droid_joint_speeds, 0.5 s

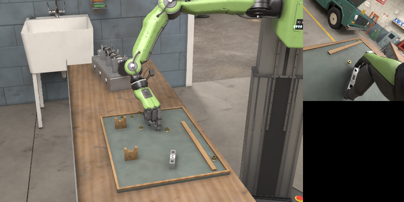R joints -58 94 69 44 60, 317 -556 890, 0 0 -100, 76 65 0, 51, tips 15 2 125, 15 92 127, 6 44 69, -10 40 61. Torso joints 767. Base. Camera 1528 -382 1562, -89 -13 -43, -14 99 -1

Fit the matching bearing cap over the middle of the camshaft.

[0.00, 0.00, -0.01, 0.01, 0.00, 0.62, 0.000, 0.000, 0.000, 0.000, 0.000, 0.000, 0.000, 0.000, -0.009, 0.000, 0.002, -0.005, 0.031, 0.000, 0.000, 0.000]
